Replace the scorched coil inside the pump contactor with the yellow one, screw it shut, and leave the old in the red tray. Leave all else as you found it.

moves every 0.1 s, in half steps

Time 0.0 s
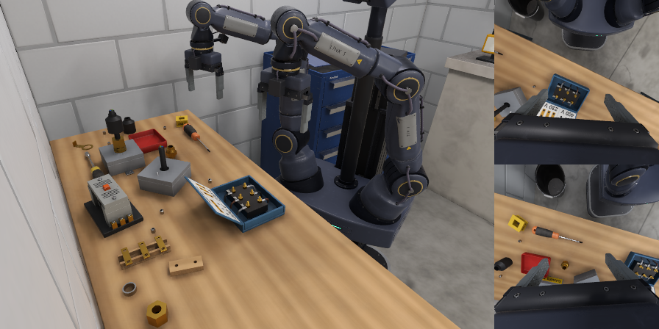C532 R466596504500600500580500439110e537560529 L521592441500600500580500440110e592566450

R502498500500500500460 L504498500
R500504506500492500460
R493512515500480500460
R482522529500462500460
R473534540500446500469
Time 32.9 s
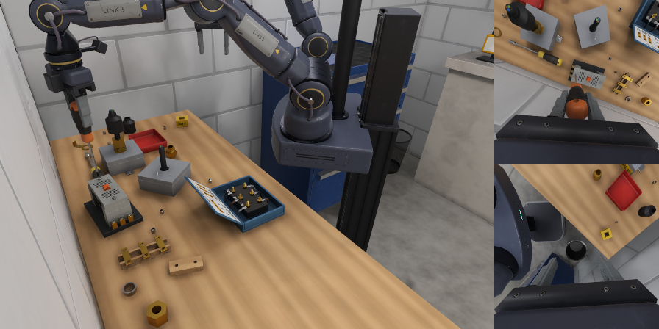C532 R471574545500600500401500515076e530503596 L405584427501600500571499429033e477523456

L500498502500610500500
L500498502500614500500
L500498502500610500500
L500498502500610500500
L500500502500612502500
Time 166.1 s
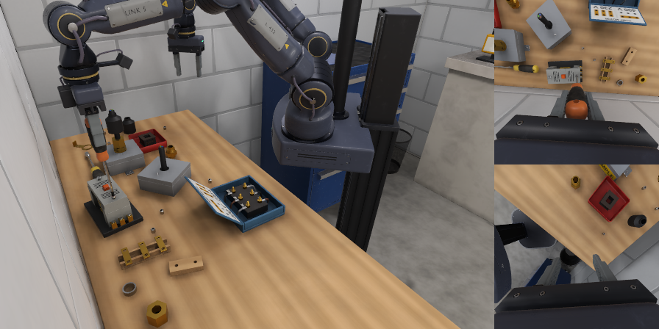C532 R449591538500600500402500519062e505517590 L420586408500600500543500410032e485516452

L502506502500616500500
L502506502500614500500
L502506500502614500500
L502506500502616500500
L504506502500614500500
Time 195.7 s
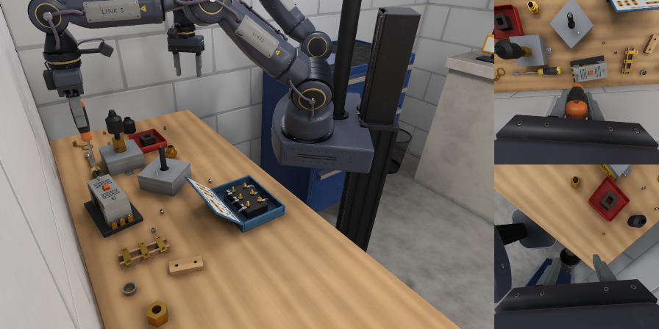C532 R449591538500600500402500519062e505517590 L404584428500600500550500413032e477524456

L502498498500390500500
L504498498500390500500
L504498498500388500500
L504496498500390500500e491510517
L506496498500390500500
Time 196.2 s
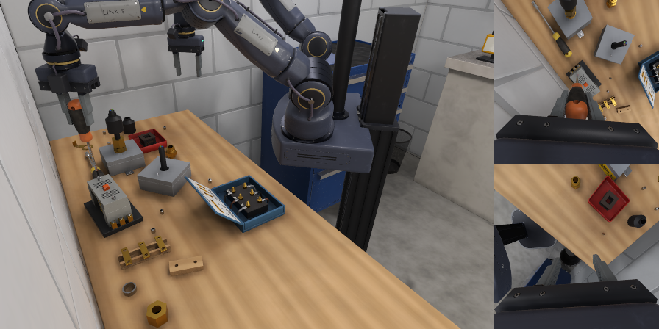C532 R449591538500600500402500519062e505517590 L404584427500600500600500500032e476525459

L506500500498388500500
L506510500498388500500
L506516500500406500500
L504512502500482500500
L500508502500564500500
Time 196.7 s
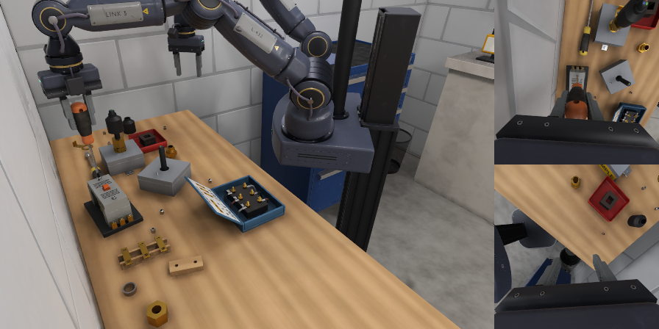C532 R449591538500600500402500519062e505517590 L404586427500600499584500554032e475525462

L500508504500604500500
L500508502500614500500
L500508504502616500500
L502508502502614500500
L502508504502612500500e501500492
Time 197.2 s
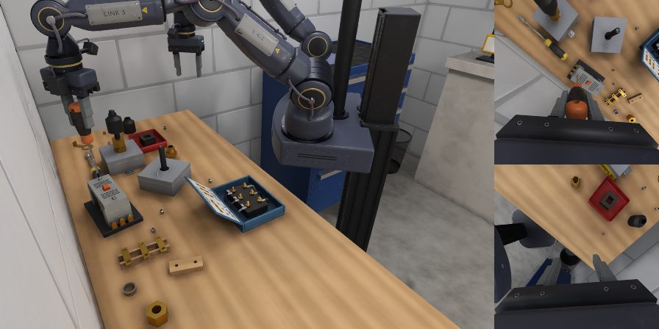C532 R449591538500600500402500519062e505517590 L404586427499600500590500456032e476524458

L504508504500614500500e499500492
L504508504500616500500e501500488
L504508504502612500500
L506508502502614498500
L506508504500616498500
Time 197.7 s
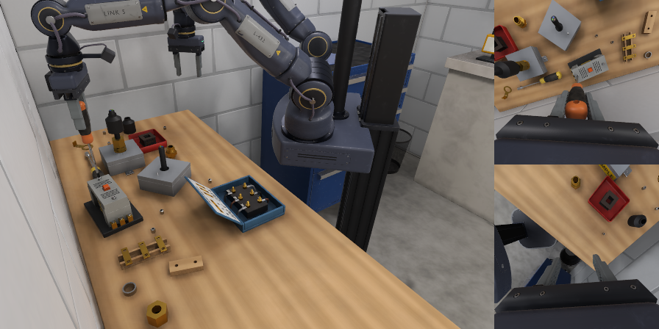C532 R449591538500600500402500519062e505517590 L404586428499600500506500400032e478523456

L506508502500614500500
L508508503500614500500
L508508501500614498500
L506506498500598498500
L504496498500522498500
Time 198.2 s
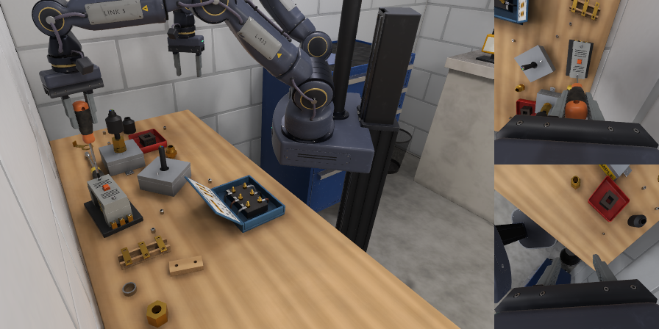C532 R449591538500600500402500519062e505517590 L405586429500600500424500435032e480522451

L500488500500438498500
L500486502500398500500
L500490502500390500500e489508519
L500494500500388500500
L500498500500392500500
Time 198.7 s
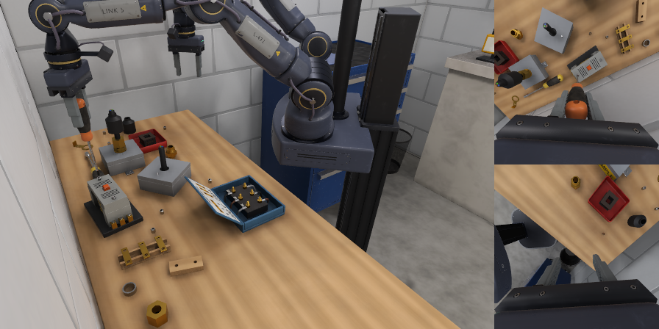C532 R449591538500600500402500519062e505517590 L404585428500600500510500400032e478523455

L502498498500390500500
L502498498500388500500
L502498498500390500500
L502498496500390500500
L504498496500390500500
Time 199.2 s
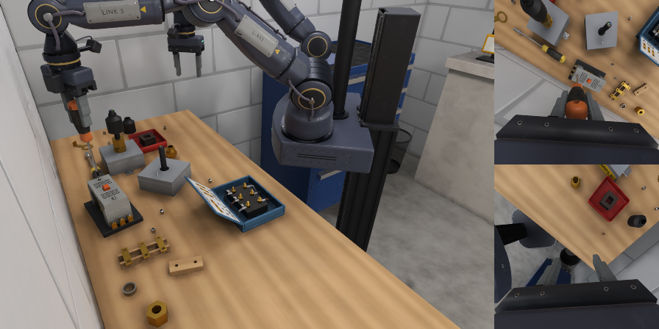C532 R449591538500600500402500519062e505517590 L404585427500600500592500460032e476524457

L506498498500390500500
L506496500498390500500e492508519
L506498500498390500500
L506510500500390500500
L506518500500404500500
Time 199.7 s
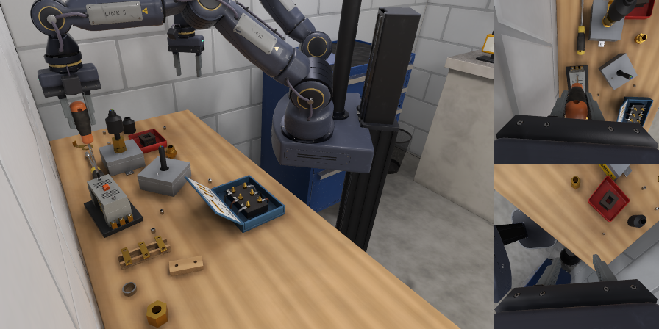C532 R449591538500600500402500519062e505517590 L405586427500600500581500558032e475525461

L504512500500482500500
L500508502500566500500
L498508502500604500500
L500508504500614500500
L500508504502612500500e501502492
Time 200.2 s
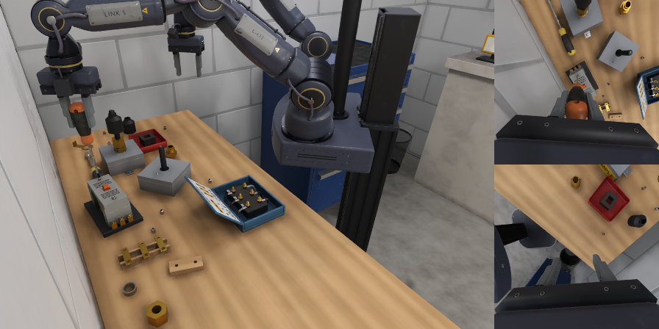C532 R449591538500600500402500519062e505517590 L404586427500600499600500496032e476525460

L502508504502616500500
L502508504502614500500
L504508504502616500500
L504508504502612500500
L504508504500616500500
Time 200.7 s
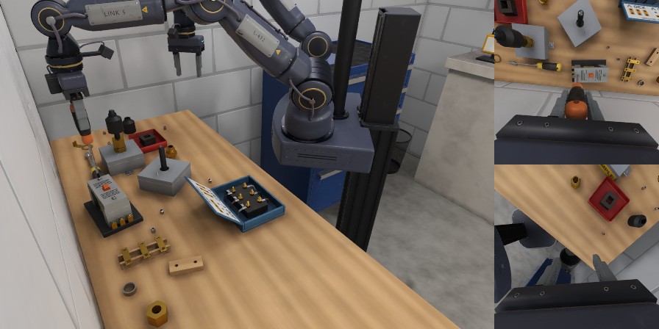C532 R449591538500600500402500519062e505517590 L404586428499600500546500411032e477523456

L506508504500614498500
L506508502500614498500
L508508503500612498500
L508508501500612498500
L508508501500616498500
